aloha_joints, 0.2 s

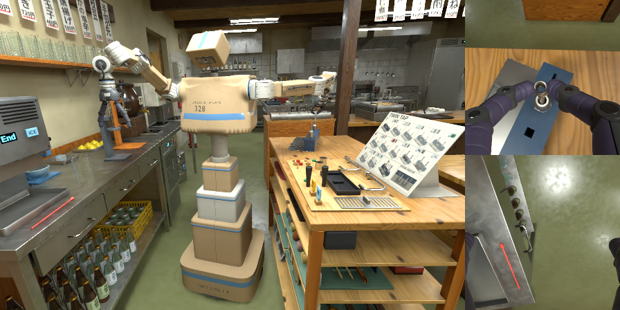R joints 128 7 -143 50 -82 57 29, 488 -283 1139, 0 0 -100, 0 100 0, 126, tips 0 -74 146, 0 74 147. L joints 90 114 76 53 67 13 30, -490 561 1058, -63 -22 -75, -33 94 0, 9, tips 0 12 146, 0 -14 146. Torso joints 530. Base. Camera 1293 495 1296, -91 -29 -30, -29 96 -4
[1.565, 1.991, 1.324, 0.920, 1.169, 0.227, 0.526, 0.07, 0.000, 0.012, 0.146, 0.000, -0.014, 0.146, 2.239, 0.115, -2.494, 0.881, -1.438, 1.002, 0.512, 1.00, 0.000, -0.074, 0.146, 0.000, 0.074, 0.147, 0.530, 0.000, 0.000, 0.000]

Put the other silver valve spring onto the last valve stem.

[1.605, 1.983, 1.319, 0.936, 1.135, 0.235, 0.520, 0.00, 0.000, 0.007, 0.145, 0.000, -0.007, 0.144, 2.239, 0.116, -2.493, 0.883, -1.438, 1.001, 0.512, 1.00, 0.000, -0.074, 0.146, 0.000, 0.074, 0.147, 0.530, 0.000, 0.000, 0.000]
